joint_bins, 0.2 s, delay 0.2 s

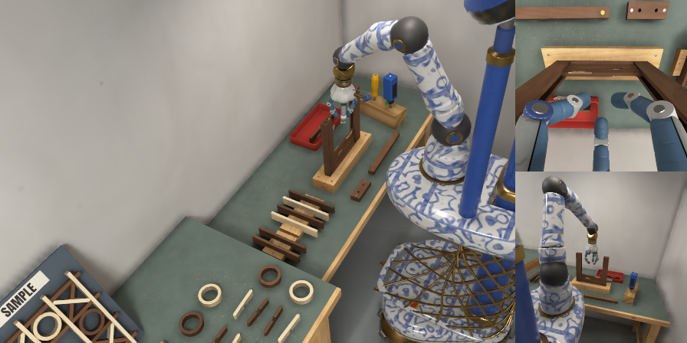R joints -30 19 -44 118 19 46 -85, 456 -58 242, 7 -1 -100, 50 87 3, 29, tips 0 -23 147, 19 11 146, -19 11 146. Torso joints 536. Base. Camera -239 1207 1395, 49 -53 -69, -82 -55 -15

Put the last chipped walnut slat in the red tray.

138 144 140 131 149 112 110 53 128 128 128 128 128 128 128 128 128 128 128 128 128
